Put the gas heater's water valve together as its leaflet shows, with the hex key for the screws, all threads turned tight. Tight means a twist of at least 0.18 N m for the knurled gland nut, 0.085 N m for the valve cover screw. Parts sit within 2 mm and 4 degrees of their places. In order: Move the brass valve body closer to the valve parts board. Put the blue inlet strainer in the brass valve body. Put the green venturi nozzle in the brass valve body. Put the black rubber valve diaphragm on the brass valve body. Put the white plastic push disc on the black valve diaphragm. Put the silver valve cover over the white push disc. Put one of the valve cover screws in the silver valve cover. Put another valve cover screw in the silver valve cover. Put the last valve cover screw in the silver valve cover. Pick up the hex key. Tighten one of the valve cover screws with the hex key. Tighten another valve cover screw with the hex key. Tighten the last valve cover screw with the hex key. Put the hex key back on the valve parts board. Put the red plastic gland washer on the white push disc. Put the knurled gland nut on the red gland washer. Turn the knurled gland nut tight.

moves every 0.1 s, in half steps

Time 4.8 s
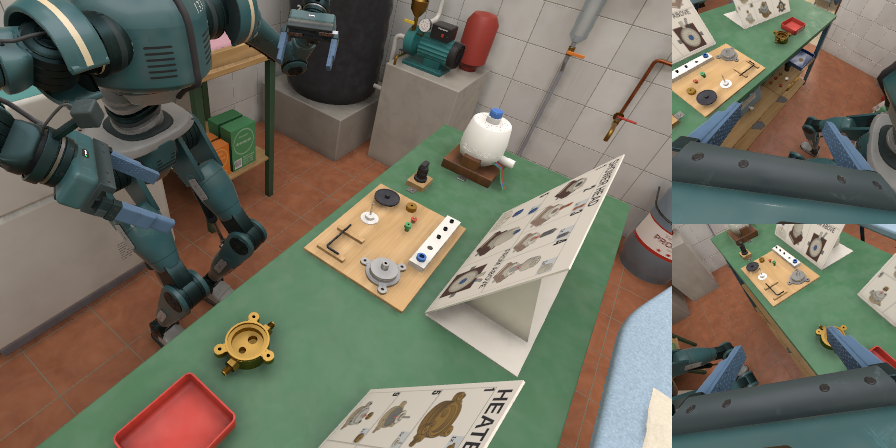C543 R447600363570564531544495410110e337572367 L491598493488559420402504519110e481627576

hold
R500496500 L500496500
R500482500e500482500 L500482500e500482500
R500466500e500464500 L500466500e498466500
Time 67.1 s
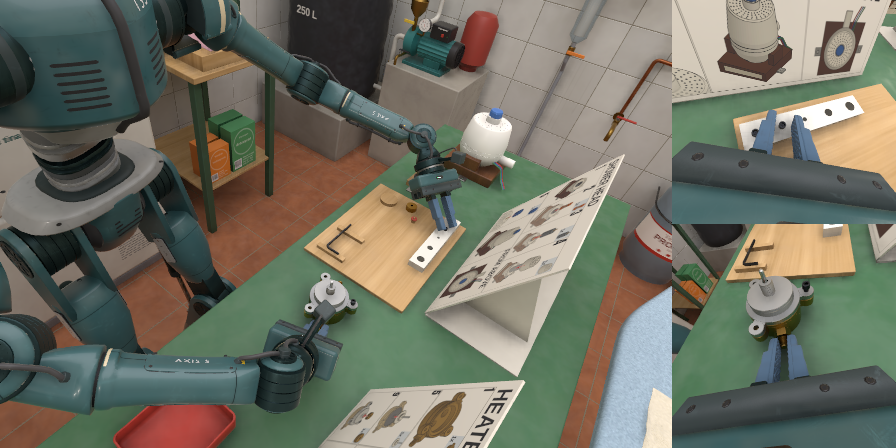C543 R510658350528560575594500465012e422605303 L582653418533560427409499459022e495604482

L500500500
L500500500500500500478
hold
hold
hold
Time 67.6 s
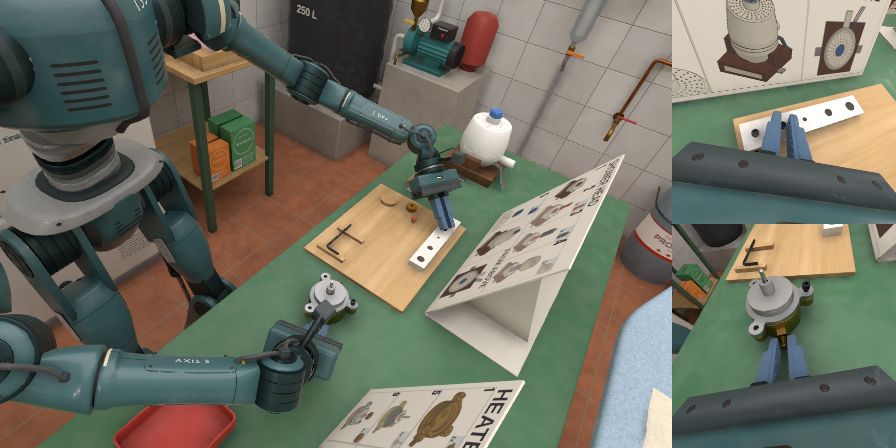C543 R510658350528560575594500465012e422605303 L582653418533560427409499459009e495604482

hold
hold
L500480500
L500458500
L500426502502508500500
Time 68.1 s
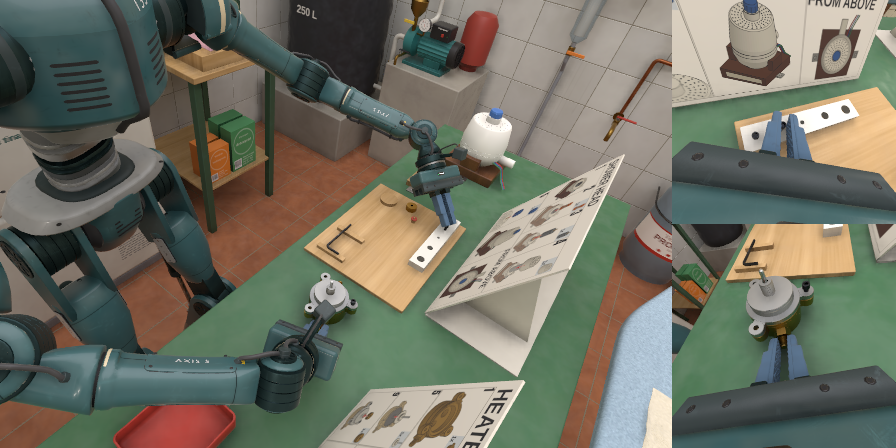C543 R510658350528560575594500465012e422605303 L582649418533560427409499458009e495602484

L496406496506516502500
L473408475508528502500
L443432453510536501500e512480501
L420462436508540502500
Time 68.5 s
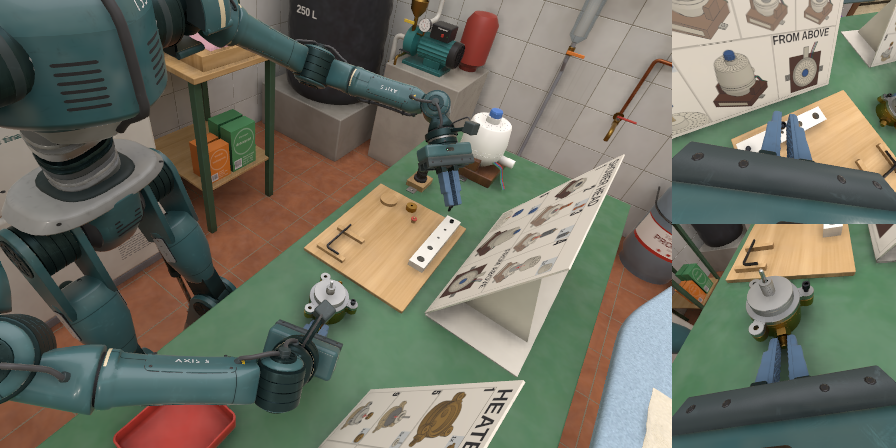C543 R510658350528560575594500465012e422605303 L576631413519565426403501476009e498595487

L412486429508540502500
L408498425506540502500
L408500425504540502500
L406502425502542502500
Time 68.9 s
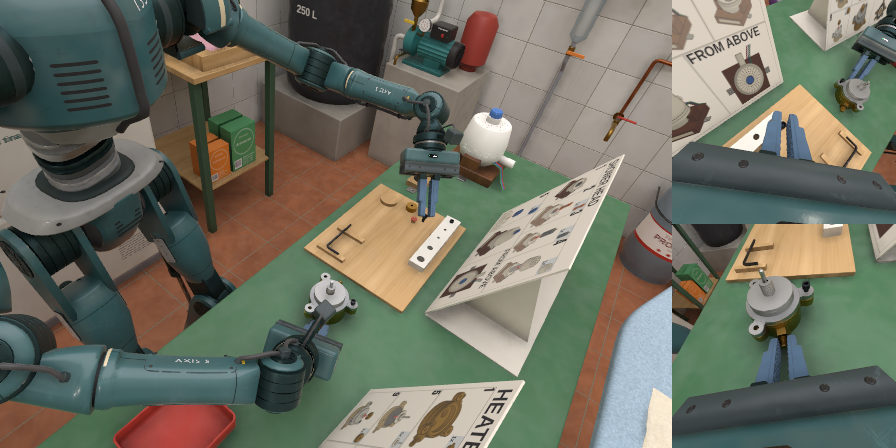C543 R510658350528560575594500465012e422605303 L557629398497568427400501505009e499596484

L408502425502542504500
L408500423500542504500
L408500425498540502500
L406500425498540502500
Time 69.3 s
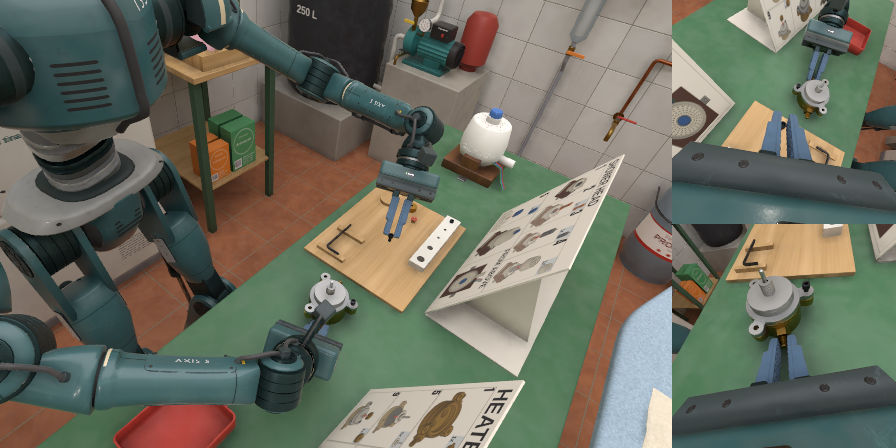C543 R510658350528560575594500465012e422605303 L537630382474568431406499534009e501599475

L408500425496540504500
L408500425494540504500
L408502427494540504500
L410506427492540504500
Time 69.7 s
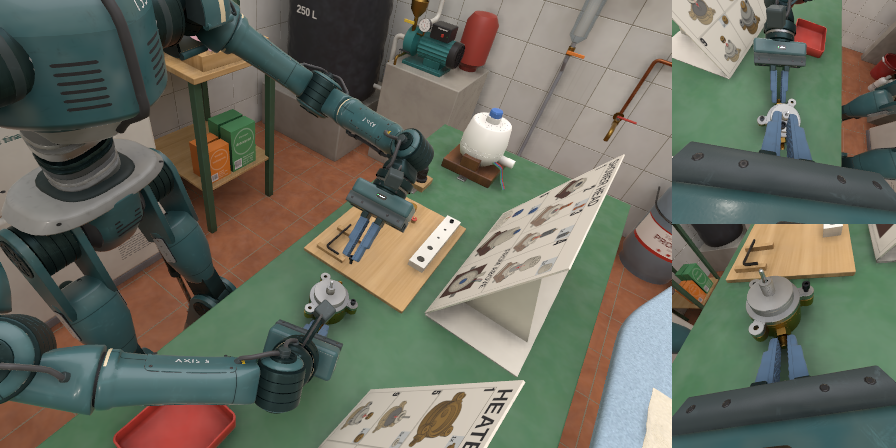C543 R510658350528560575594500465012e422605303 L517630367454565440420499560009e502602462

L414516431492536506500
L437536449492528504500
L462556470494520502500
L483562489496510502500
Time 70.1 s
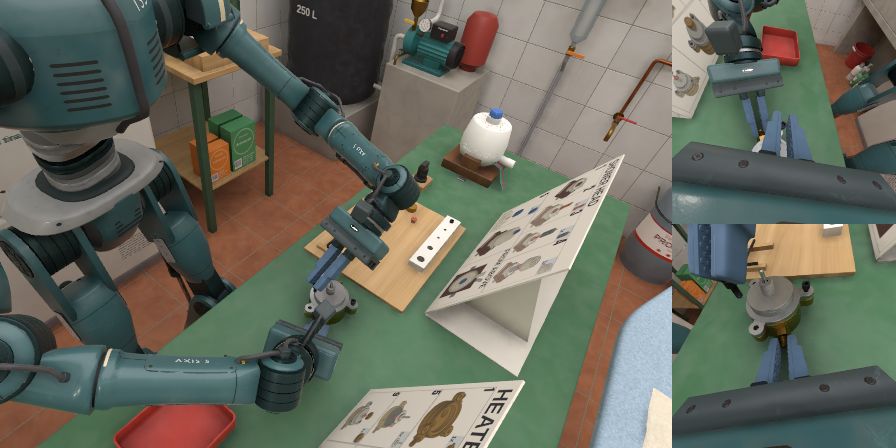C543 R510658350528560575594500465012e422605303 L503637356439560448435500576009e500605450

L494554496
L500532502
L502512502
hold
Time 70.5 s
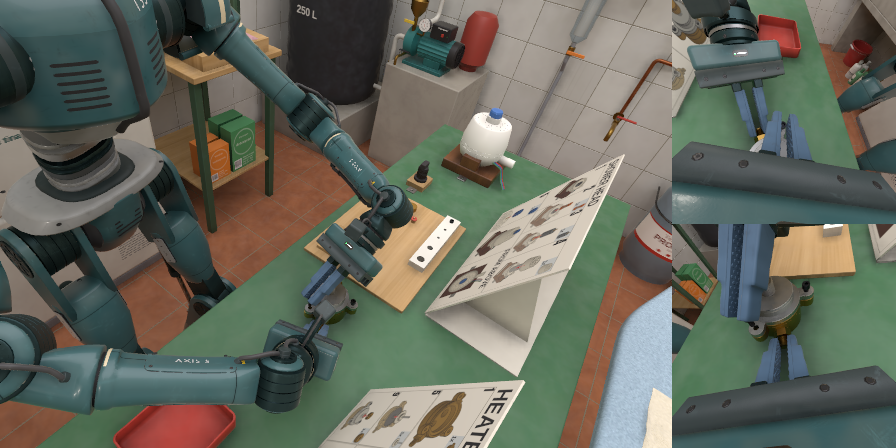C543 R510658350528560575594500465012e422605303 L502644355438559448436500577009e498608448

hold
L500502500
L500506498
L500512498
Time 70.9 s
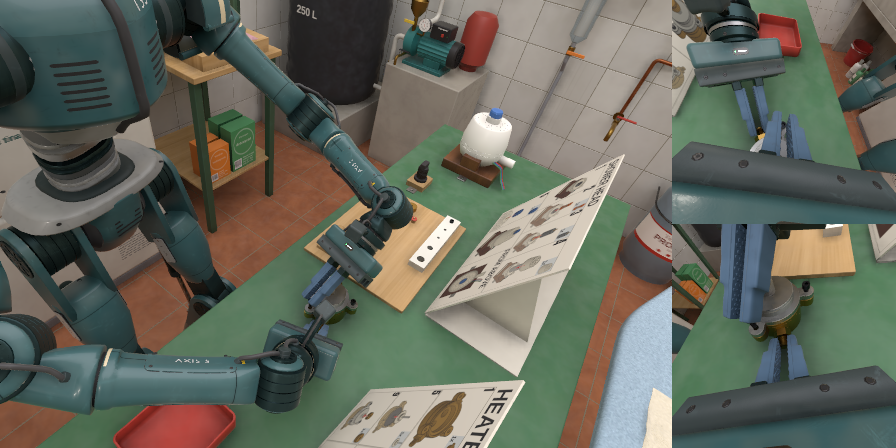C543 R510658350528560575594500465012e422605303 L502645355438559448436500577009e498608448

L500512500
hold
L500502500
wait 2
L500502500
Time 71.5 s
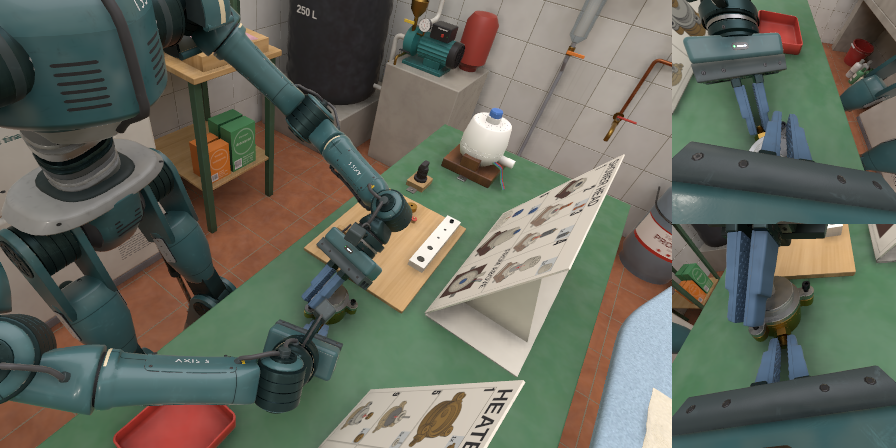C543 R510658350528560575594500465012e422605303 L502646355438559448436500577009e498608448

L500504500
L500506500
L500508500
hold
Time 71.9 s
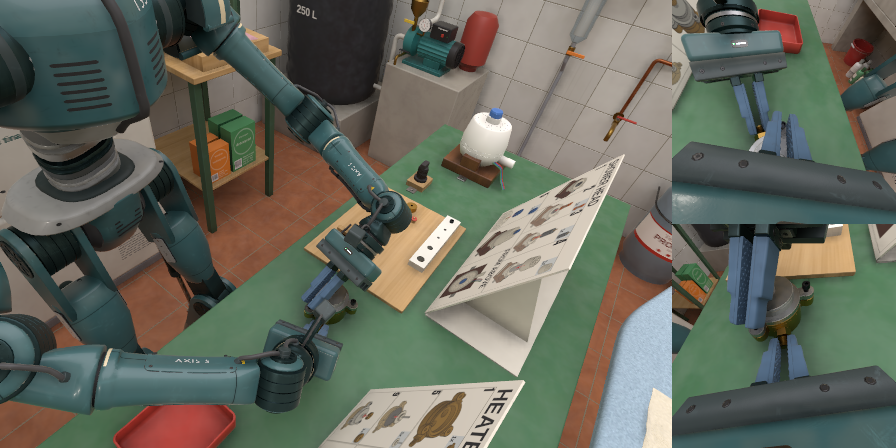C543 R510658350528560575594500465012e422605303 L502647355438559448436500577009e497608447

L500502500
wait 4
L500502500
hold
hold
L500502498500500500510
L500502498500500500505
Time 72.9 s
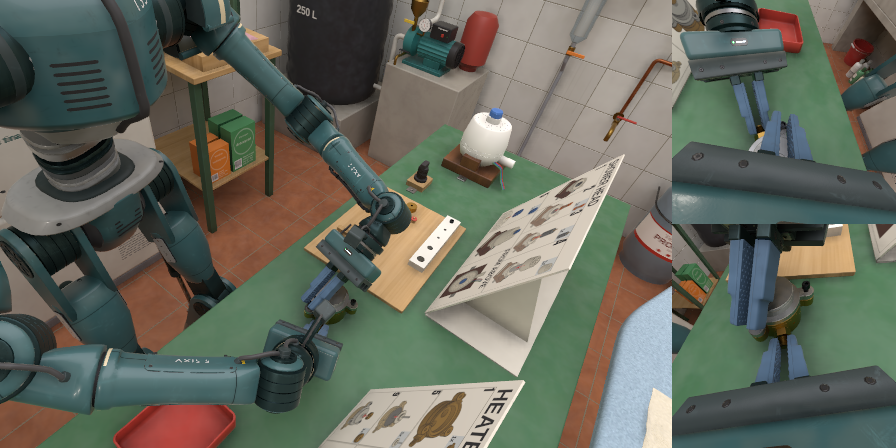C543 R510658350528560575594500465012e422605303 L502648355438559448436500577015e497608447

hold
L500500500
hold
hold
L500486500
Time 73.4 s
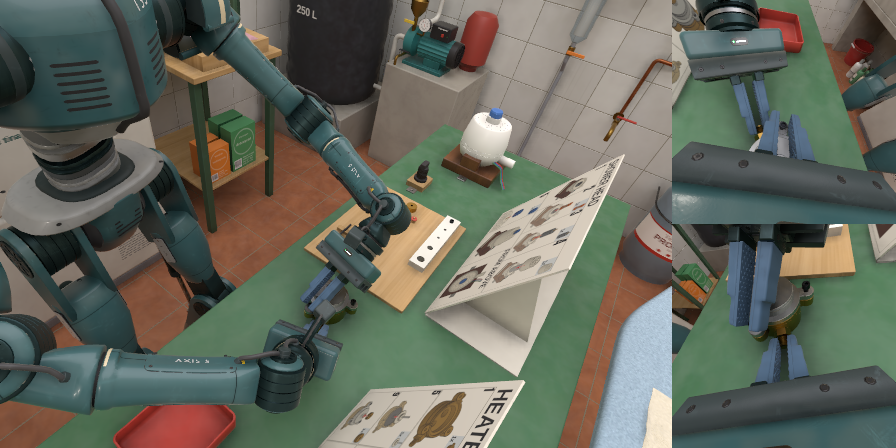C543 R510658350528560575594500465012e422605303 L502648355438559448436500577014e497608447

L502468502
L513438509504492498500
L525422521506480498508
L555440545510468495500
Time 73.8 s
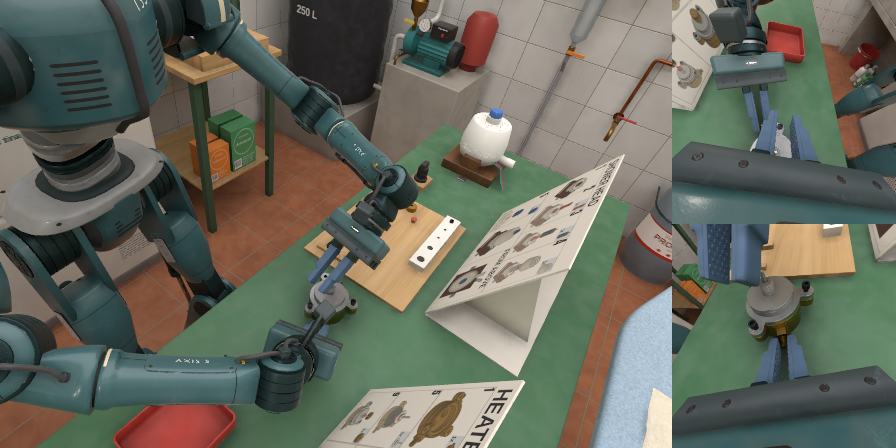C543 R510658350528560575594500465012e422605303 L506635358444562445429499570022e500605452

L578472568512460495500e506486574
L592492577510458493500
L593498579508456494500
L593500579508454496500
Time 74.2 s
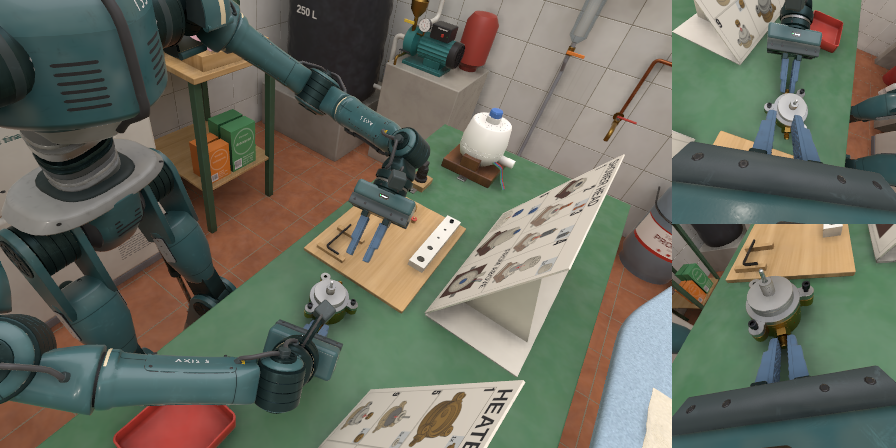C543 R510658350528560575594500465012e422605303 L525633374467569435410498544022e501602469

L593500579506454496500
L594500577504454496500
L593500579502454496500
L595500579500454498500
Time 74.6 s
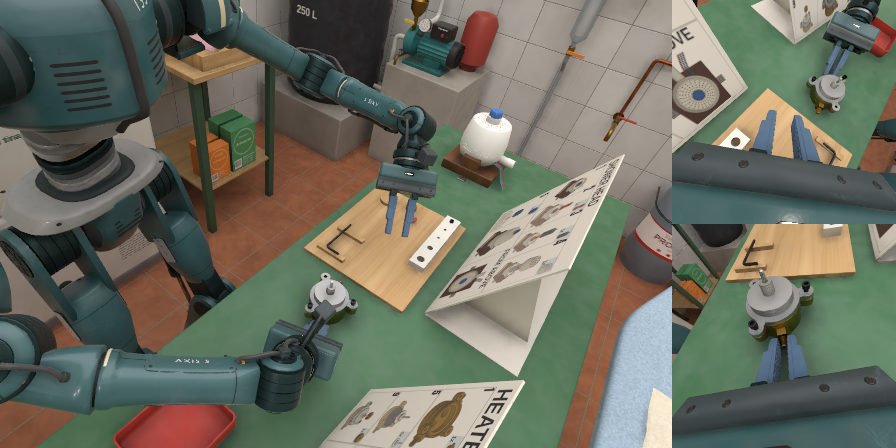C543 R510658350528560575594500465012e422605303 L545633391491571430401500512022e499598482

L593500579498454498500
L592500577496454496500
L593500579496454496500
L595498579494456496500
